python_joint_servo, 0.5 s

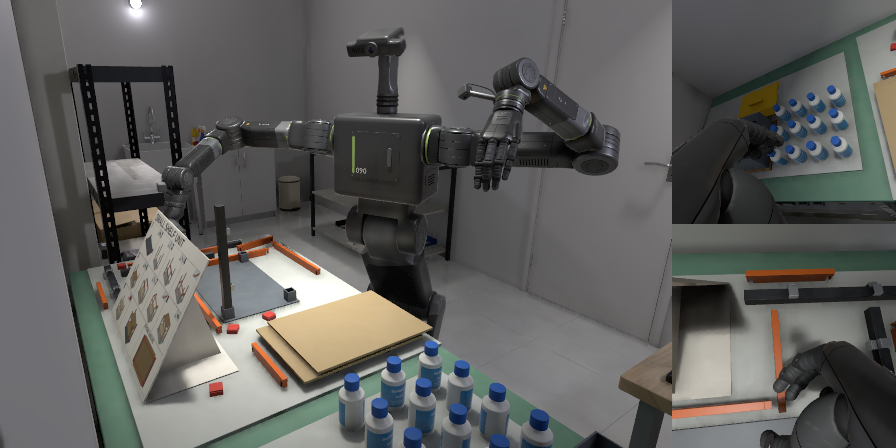R joints 104 84 -124 96 88 -52 77, 411 -464 117, 0 58 -82, 51 -70 -50, 38, tips 15 21 124, 24 73 126, 6 74 125, -10 40 66, -22 39 60. L joints 91 95 -49 131 95 -92 37, 297 370 407, 0 0 -100, -100 0 0, 96, tips 15 12 123, 21 -106 124, 4 -106 125, -13 -107 122, -28 -104 102. Torso joints 385. Base. Camera 1245 567 598, -82 -49 -30, -51 86 0
right.servo_j([1.816, 1.460, -2.164, 1.670, 1.535, -0.912, 1.352])
right.gripper.move(0.038)
right.move_thumb(0.015, 0.021, 0.124)
right.move_index(0.024, 0.073, 0.126)
right.move_middle(0.006, 0.074, 0.125)
right.move_ring(-0.010, 0.040, 0.066)
right.move_little(-0.022, 0.039, 0.060)
left.servo_j([1.585, 1.652, -0.853, 2.280, 1.662, -1.605, 0.640])
left.gripper.move(0.096)
left.move_thumb(0.015, 0.012, 0.123)
left.move_index(0.021, -0.106, 0.124)
left.move_middle(0.004, -0.106, 0.125)
left.move_ring(-0.013, -0.107, 0.122)
left.move_little(-0.028, -0.104, 0.102)
torso.move(0.385)
base.move(0.000, 0.000, 0.000)

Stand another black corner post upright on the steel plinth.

right.servo_j([1.770, 1.363, -2.171, 1.431, 1.465, -1.243, 1.545])
right.move_thumb(0.016, 0.021, 0.124)
right.move_index(0.024, 0.074, 0.126)
right.move_little(-0.021, 0.039, 0.060)
left.servo_j([1.586, 1.653, -0.855, 2.280, 1.663, -1.604, 0.640])
